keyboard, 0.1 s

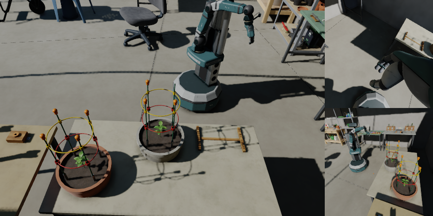R 727 927 1702, 28 88 38, 0 39 -92, 35, tips 15 22 124, 24 71 125, 6 71 125. Base. Camera 1911, 1 71 70, 100 -2 0

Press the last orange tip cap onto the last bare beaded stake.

> f8 x1
